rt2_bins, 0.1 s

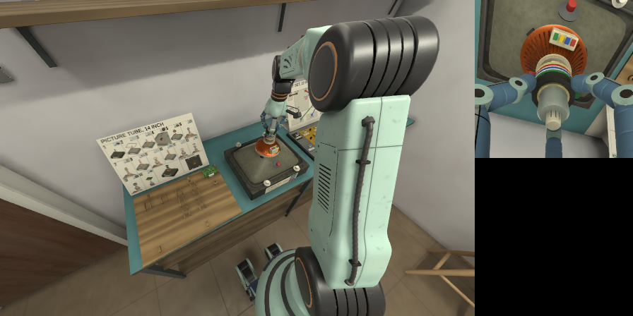R 456 -214 276, 0 0 -100, 17 99 0, 43, tips 0 -29 147, 25 14 146, -26 15 147. Base. Camera 42 175 739, 56 -29 -77, -46 -89 0

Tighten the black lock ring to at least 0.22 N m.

0 128 128 128 128 128 108 207 128 128 128 128 128 128 127 129 129 128 128 128
